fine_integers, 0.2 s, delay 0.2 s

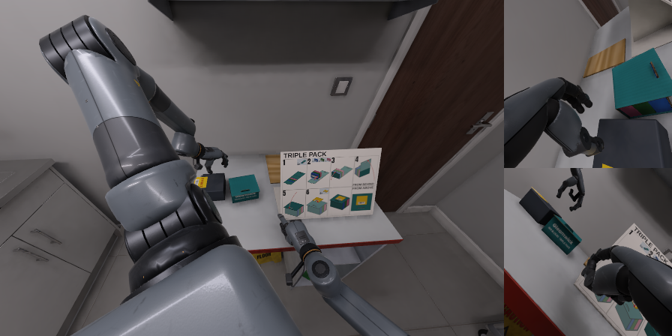R 385 256 49, 27 45 -85, 20 83 51, 0, tips 36 77 95, 29 110 120, 6 40 65, -13 37 59. L 278 642 140, 6 14 -99, -99 -11 -8, 56, tips 17 -11 123, 27 -83 125, 6 -83 125, -13 -40 67. Base. Head 57 43. Camera 96 70 672, 40 61 -68, 84 -55 0
38543,25607,4945,3972,28022,7477,0,3562,7744,9473,2949,10960,12035,560,3990,6482,-1299,3725,5949,27822,64175,14012,-22411,19872,717,5584,1700,-1076,12333,2685,-8305,12497,560,-8316,12469,-1309,-4010,6693,0,0,0,9904,7455

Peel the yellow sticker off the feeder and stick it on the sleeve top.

38481,25661,4929,3971,28021,7476,0,3557,7751,9468,2961,10978,12028,560,3992,6472,-1312,3706,5956,23549,66186,13027,-19392,22495,-1720,5638,1689,-1085,12338,2696,-8323,12498,560,-8328,12490,-1314,-3962,6659,-1,0,6,9894,7455
